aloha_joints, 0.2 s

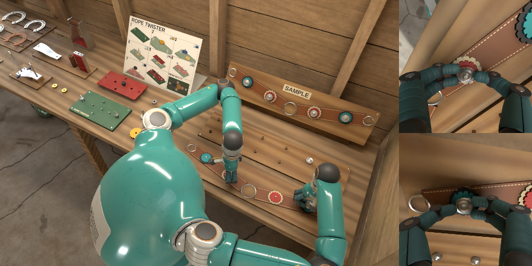R joints 103 67 -62 102 -87 96 101, 521 -198 879, 0 0 -100, -74 67 0, 21, tips 0 -22 129, 12 16 131, -12 15 131. L joints 108 42 -62 134 -84 99 -170, 303 36 878, -2 1 -100, 27 96 0, 21, tips 0 21 130, 12 -16 130, -12 -18 131. Torso joints 373. Base. Camera 1 -492 1949, 20 57 -80, 93 -37 -3
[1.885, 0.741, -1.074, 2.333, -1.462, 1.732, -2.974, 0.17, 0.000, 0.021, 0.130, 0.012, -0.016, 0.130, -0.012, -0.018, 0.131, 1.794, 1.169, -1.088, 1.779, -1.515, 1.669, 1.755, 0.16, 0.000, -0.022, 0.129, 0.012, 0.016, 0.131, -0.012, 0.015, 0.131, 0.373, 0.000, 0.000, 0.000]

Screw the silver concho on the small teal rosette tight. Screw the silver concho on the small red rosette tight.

[1.885, 0.743, -1.069, 2.330, -1.459, 1.730, -2.986, 0.05, 0.000, 0.017, 0.128, 0.012, -0.012, 0.127, -0.012, -0.014, 0.129, 1.794, 1.169, -1.087, 1.774, -1.514, 1.670, 1.760, 0.05, 0.000, -0.017, 0.127, 0.012, 0.011, 0.129, -0.012, 0.011, 0.129, 0.373, 0.000, 0.000, 0.000]
